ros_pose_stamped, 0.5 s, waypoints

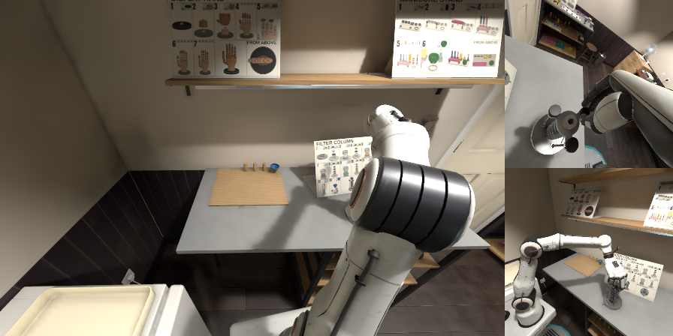R 413 -474 1114, 0 -2 -100, -52 -85 1, 16, tips 22 49 176, 34 87 178, 9 86 178, -14 61 79, -31 59 72. Base. Camera 28 140 1553, 81 -14 -57, -17 -99 0
pose: {position: {x: 0.4126, y: -0.4740, z: 1.1140}, orientation: {x: 0.962, y: -0.272, z: 0.004, w: 0.008}}
gripper: {position: 0.0163}
thumb: {thumb_x: 0.0218, thumb_y: 0.0490, thumb_z: 0.1760}
index: {index_x: 0.0338, index_y: 0.0868, index_z: 0.1781}
middle: {middle_x: 0.0088, middle_y: 0.0864, middle_z: 0.1779}
ring: {ring_x: -0.0141, ring_y: 0.0608, ring_z: 0.0793}
little: {little_x: -0.0311, little_y: 0.0590, little_z: 0.0722}
base: {forward: 0.0000, left: 0.0000, turn_left: 0.000}

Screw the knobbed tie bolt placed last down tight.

pose: {position: {x: 0.4140, y: -0.4767, z: 1.1145}, orientation: {x: 0.808, y: -0.589, z: -0.005, w: 0.006}}
gripper: {position: 0.0079}
thumb: {thumb_x: 0.0230, thumb_y: 0.0533, thumb_z: 0.1752}
index: {index_x: 0.0330, index_y: 0.0822, index_z: 0.1770}
middle: {middle_x: 0.0087, middle_y: 0.0830, middle_z: 0.1759}
ring: {ring_x: -0.0143, ring_y: 0.0612, ring_z: 0.0788}
little: {little_x: -0.0306, little_y: 0.0589, little_z: 0.0723}
base: {forward: 0.0001, left: 0.0000, turn_left: 0.000}
